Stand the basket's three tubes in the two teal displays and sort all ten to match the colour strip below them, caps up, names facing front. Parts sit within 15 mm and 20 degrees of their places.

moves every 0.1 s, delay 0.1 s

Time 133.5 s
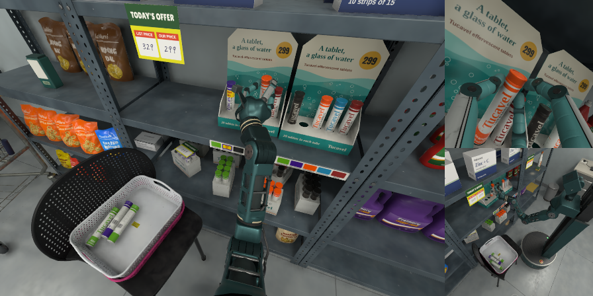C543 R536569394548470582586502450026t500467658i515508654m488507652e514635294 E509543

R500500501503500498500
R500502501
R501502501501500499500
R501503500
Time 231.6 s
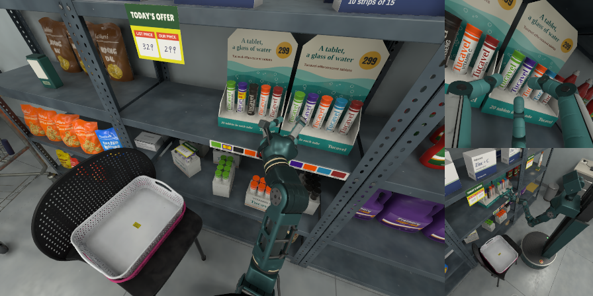C543 R551587366553487584585501447040t500463653i521512652m480512652e518646274 E509543

R493506481
R496503490
hold
hold
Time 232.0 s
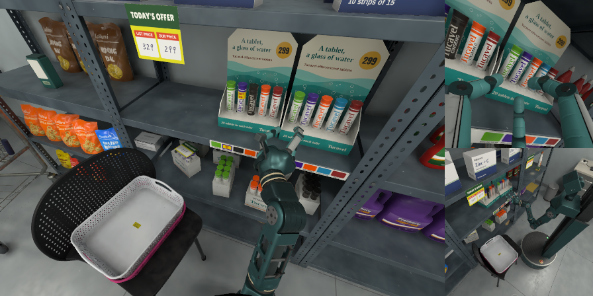C543 R548589358553487584585501447040t500463653i521512652m480512652e514649266 E509543

hold
hold
hold
hold
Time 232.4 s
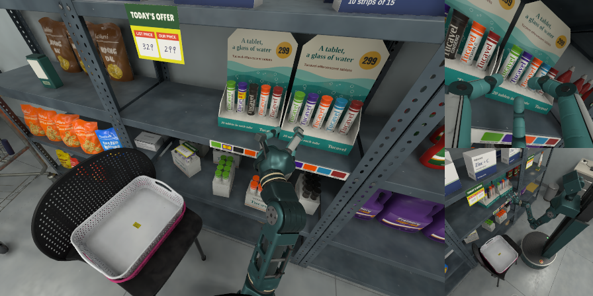C543 R549589359553487584585501447040t500463653i521512652m480512652e514649265 E509543

hold
hold
hold
hold
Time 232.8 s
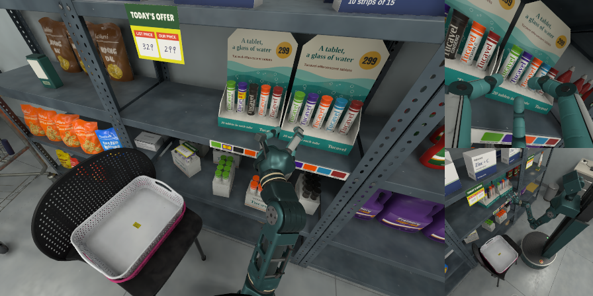C543 R549589359553487584585501447040t500463653i521512652m480512652e514649266 E509543

done
